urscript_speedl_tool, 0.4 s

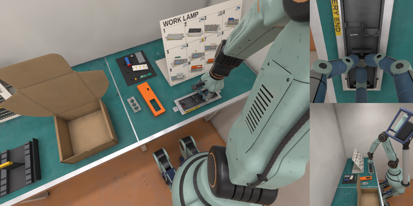R 234 576 339, -1 100 -1, 9 1 100, 11, tips 0 -13 146, 12 7 146, -12 7 146. Base. Head -25 63. Camera 613, 0 89 45, 100 0 0

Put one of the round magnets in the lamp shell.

speedl(in_tool([0.002, 0.000, 0.004, 0.00, 0.00, 0.00]), a=5)
rq_move(255)
set_thumb([0.000, 0.000, 0.000])
set_index([0.000, 0.002, -0.001])
set_middle([0.000, 0.000, 0.000])
set_base([0.000, 0.000, 0.000])
set_head([0.00, 0.00])
